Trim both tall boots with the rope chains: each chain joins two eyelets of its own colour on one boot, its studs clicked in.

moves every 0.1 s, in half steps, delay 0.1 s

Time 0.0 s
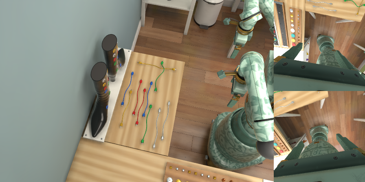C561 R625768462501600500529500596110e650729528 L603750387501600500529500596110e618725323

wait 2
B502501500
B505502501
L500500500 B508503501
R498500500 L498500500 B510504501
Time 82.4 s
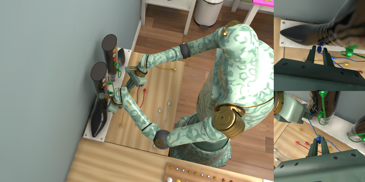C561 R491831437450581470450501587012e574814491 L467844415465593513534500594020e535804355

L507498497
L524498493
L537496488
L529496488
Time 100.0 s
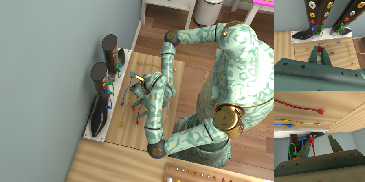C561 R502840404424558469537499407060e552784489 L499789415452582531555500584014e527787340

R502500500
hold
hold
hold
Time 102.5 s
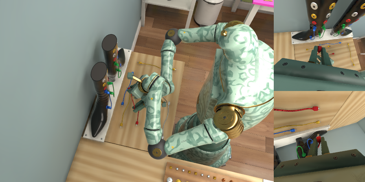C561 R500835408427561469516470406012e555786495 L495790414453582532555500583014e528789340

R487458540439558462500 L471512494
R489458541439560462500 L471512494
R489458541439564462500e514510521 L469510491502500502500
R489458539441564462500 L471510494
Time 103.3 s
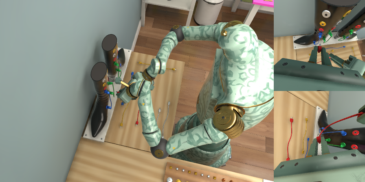C561 R495817425438572470425434495012e562792505 L482796411452582532555500583014e531796342

R490458537448570464500 L471512492
R490458535450570465500 L471510494e506510510
R493460533452570465500 L471510494502500502500
R493460531456566468500 L475510494
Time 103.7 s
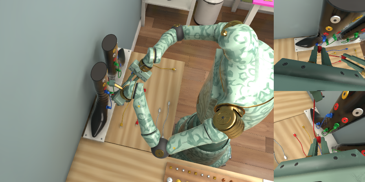C561 R493808434444578472425467557012e561791506 L475799410452582532555500583014e532798344

R492468525467554474500 L481508494
R494478517477538483500 L486504497
R498488508490520492500 L492502498
R499494504497508497500
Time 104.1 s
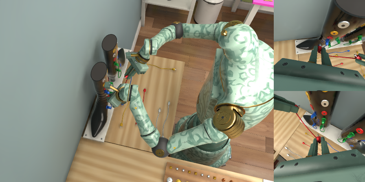C561 R492801439449581472451499587012e560787507 L470801409452581533555500583014e532798344

hold
hold
hold
hold
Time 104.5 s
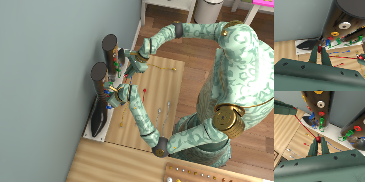C561 R491800440449582473455501589012e560786507 L470801409451581533555500583014e532798344

hold
hold
L503500515
L501504531
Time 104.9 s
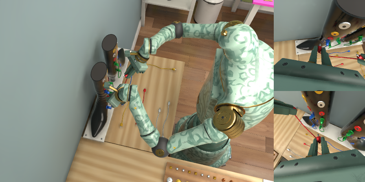C561 R491800439449582473455501589012e560786507 L470801409451581533555500583014e532798344

L500506545
L500504549
L494502538
L487500522500502500500
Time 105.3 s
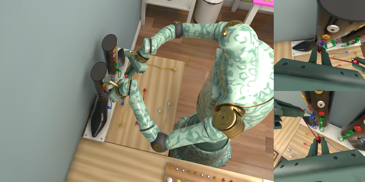C561 R491800440449582473455501589012e560786507 L470802417451581532555500583014e531798351

L488500510
L493500505
hold
L495500503
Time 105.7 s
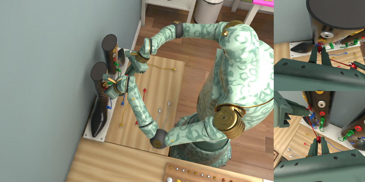C561 R492800439449582473454501589012e560786507 L468802420452582533556500583014e530797354

hold
hold
hold
hold
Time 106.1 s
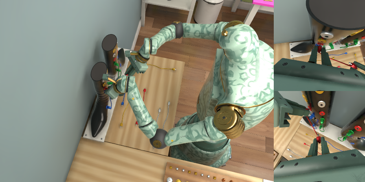C561 R492800439449582473454501589012e560786507 L468802420452582532556500583014e530797354

hold
L495500503502500502510
L495500503502500502504
hold
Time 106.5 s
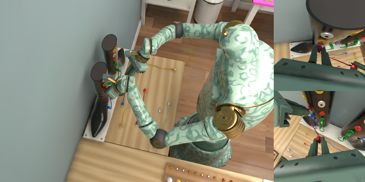C561 R492800439449582473454501589012e560786507 L468802420452581533556500583024e530797354

hold
L512500492
L529504482
L533506479
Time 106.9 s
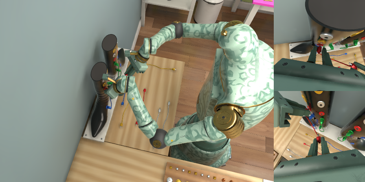C561 R491800440449582473455501589012e560786507 L468803420451581533556500583018e530797353

L521504486
L507500495
hold
hold
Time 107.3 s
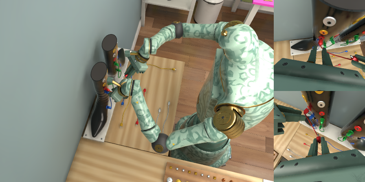C561 R491800439449582473455501589012e560786507 L472803417451581533556500583018e532800349

hold
L502498498500500500489
hold
L502500500
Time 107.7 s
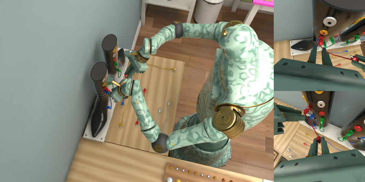C561 R491800439449582473454501589012e560786507 L472803417451581533556500583005e532800349

hold
hold
L495498503
L490498506
L485500511
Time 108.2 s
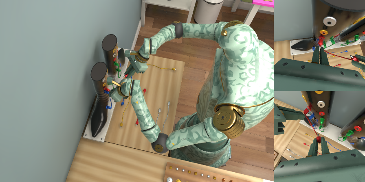C561 R491800439449582473454501589012e560786507 L472804417451581533556500583004e532799350

L479500514
L479500514
L485502511
L490502506
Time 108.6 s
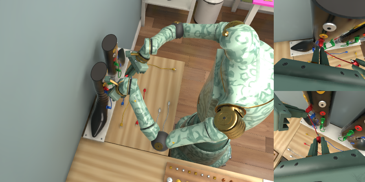C561 R492800439449581473454501589012e560786507 L470803418452582533556500583004e531798352

L495500503
L498500502
hold
hold
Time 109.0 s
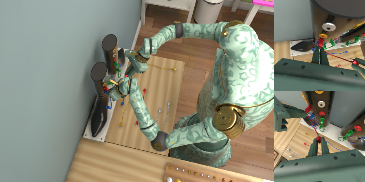C561 R491800439449582473455501589012e560786507 L470804418452582533556500583004e531798351

hold
hold
hold
hold
